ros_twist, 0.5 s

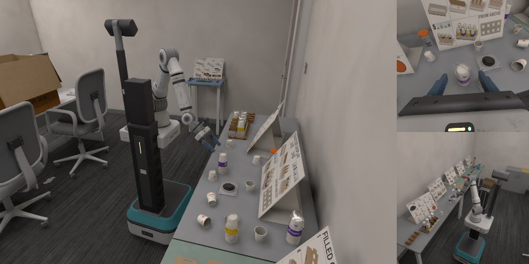R -199 -508 934, -9 -77 -63, -99 10 1, 74. Base. Camera -1353 -864 1606, 84 33 -43, 37 -93 -1

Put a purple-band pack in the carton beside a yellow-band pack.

twist: {linear: {x: -0.005, y: -0.072, z: -0.072}, angular: {x: 0.00, y: 0.00, z: 0.00}}
gripper: {position: 0.057}
cmd_vel: {linear: {x: 0.000, y: 0.000}, angular: {z: 0.000}}
